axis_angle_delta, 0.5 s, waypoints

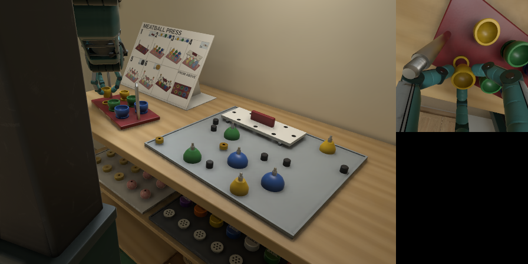R 576 358 75, 0 0 -100, -54 -84 0, 32, tips 0 -22 152, 22 13 152, -22 13 152. Base. Camera -317 -308 468, 84 28 -47, 33 -94 3

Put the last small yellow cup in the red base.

position: 0.1 0.3 -1.7; rotation: 0.39 0.91 -0.09 0.6; gripper: 1.7; thumb: 0.0 1.2 -0.5; index: -1.5 -0.8 -0.7; middle: 1.5 -0.8 -0.7
base: 0.0 0.0 0.0
